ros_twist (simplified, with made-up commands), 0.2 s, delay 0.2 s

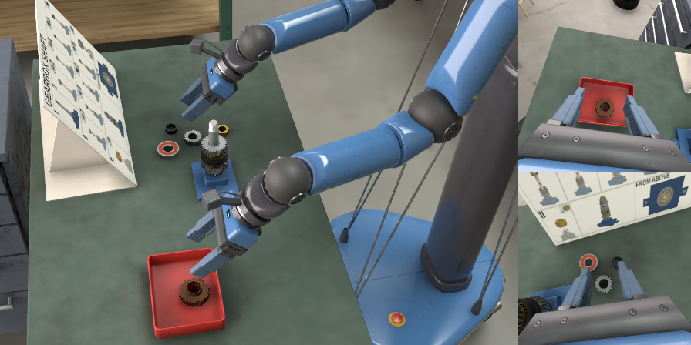R 618 -87 94, 67 -5 -74, -6 -100 0, 45. L 662 371 157, 67 -4 -74, -6 -100 0, 68. Base. Camera 740 1128 1155, -16 -67 -72, -98 21 3

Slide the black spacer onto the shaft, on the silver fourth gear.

right_twist: {linear: {x: 0.041, y: -0.037, z: -0.052}, angular: {x: 0.00, y: 0.01, z: -0.11}}
right_gripper: {position: 0.045}
left_twist: {linear: {x: 0.000, y: 0.000, z: 0.000}, angular: {x: 0.00, y: 0.00, z: 0.00}}
left_gripper: {position: 0.068}
cmd_vel: {linear: {x: 0.000, y: 0.000}, angular: {z: 0.00}}
